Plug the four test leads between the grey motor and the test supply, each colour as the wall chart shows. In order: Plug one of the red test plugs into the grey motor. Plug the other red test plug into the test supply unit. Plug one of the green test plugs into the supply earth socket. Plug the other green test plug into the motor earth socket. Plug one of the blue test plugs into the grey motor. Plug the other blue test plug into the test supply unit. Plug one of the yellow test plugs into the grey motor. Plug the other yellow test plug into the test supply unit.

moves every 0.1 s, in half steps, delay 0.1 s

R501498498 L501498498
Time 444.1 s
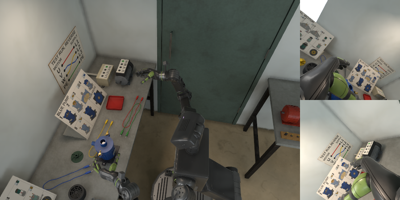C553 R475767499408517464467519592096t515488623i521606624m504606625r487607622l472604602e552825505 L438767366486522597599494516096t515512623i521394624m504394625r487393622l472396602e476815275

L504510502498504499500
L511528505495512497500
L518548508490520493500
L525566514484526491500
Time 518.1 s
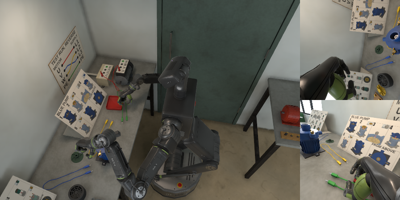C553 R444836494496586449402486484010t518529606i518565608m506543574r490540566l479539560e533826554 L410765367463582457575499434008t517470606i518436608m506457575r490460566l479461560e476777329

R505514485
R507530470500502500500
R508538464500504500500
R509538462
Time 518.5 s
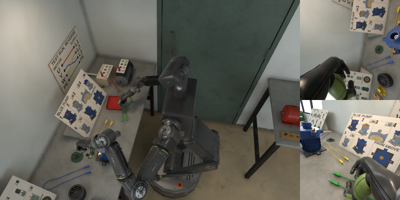C553 R445841488495586449402486486010t518529606i518565608m506543574r490540566l479539560e534830550 L410765367463582457575499434008t517470606i518436608m506457575r490460566l479461560e476777329

R510538463500504500500
R510538465
R508538464502504501500
R509536467
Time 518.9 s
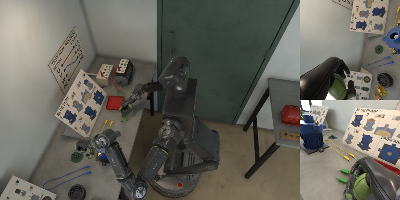C553 R446850480494586449402486488010t518529606i518565608m506543574r490540566l479539560e537835543 L410765367463582457575499434008t517470606i518436608m506457575r490460566l479461560e476777329

R507520481
R503506495
hold
hold
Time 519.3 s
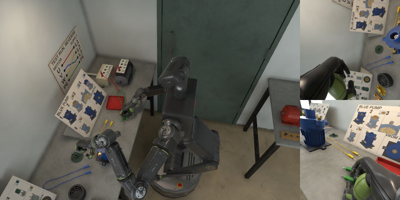C553 R447853477494586449402486489010t518529606i518565608m506543574r490540566l479539560e538836540 L410765367463582457575500434008t517470606i518436608m506457575r490460566l479461560e476777329

R501498503499500502500
R500500504498502504500
R500504504497504507500
R501506503
R501506503
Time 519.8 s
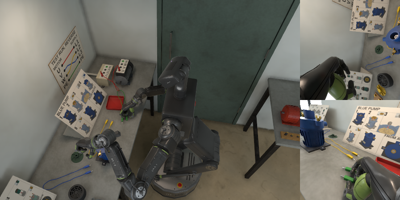C553 R446854478490585448402483491010t518529606i518565608m506543574r490540566l479539560e540836540 L410765367463582457575500434008t517470606i518436608m506457575r490460566l479461560e476777329

R499508502502500501500
R502508501
R502506501
R502506501
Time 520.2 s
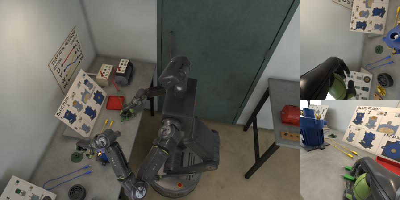C553 R446855478489585449402482491010t518529606i518565608m506543574r490540566l479539560e541837539 L410765367463582457575499434008t517470606i518436608m506457575r490460566l479461560e476777329

R502510501
R502512501
R502498501
Ri499500501
